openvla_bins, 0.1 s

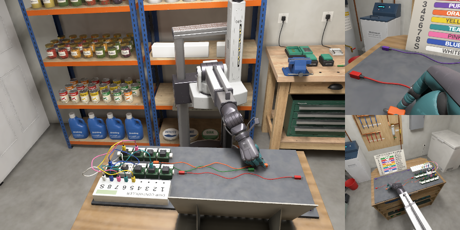R 400 215 1268, 63 69 36, -12 54 -83, 0, tips 16 39 122, 16 61 122, 7 33 76, -8 28 67, -17 30 58. Base. Camera 925, -7 -84 -54

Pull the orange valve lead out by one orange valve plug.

130 114 119 128 129 129 0 128 128 128 128 128 128 128 128 127 128 128 128 128 128 128 128 128 128
